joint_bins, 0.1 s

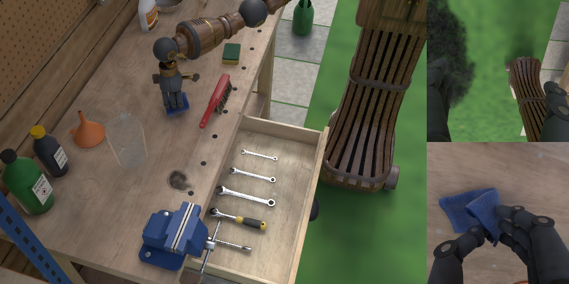R joints 50 46 40 29 -98 -54, 558 -692 231, 0 1 -100, 94 35 1, 7, tips 0 -17 144, 23 7 145, 0 8 146, -23 7 146. L joints -10 141 120 -47 58 -68, 436 370 454, 0 0 -100, 0 -100 0, 126, tips 0 76 145, 23 -74 147, 0 -74 147, -23 -74 147. Torso joints 791. Camera 1517 -176 1350, -58 -23 -78, -32 95 -5

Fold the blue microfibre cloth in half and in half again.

132 126 124 124 129 126 7 128 128 128 128 127 128 128 128 128 128 128 128 128 128 128 128 128 128 255 128 128 128 128 128 128 128 128 128 128 128 128 128
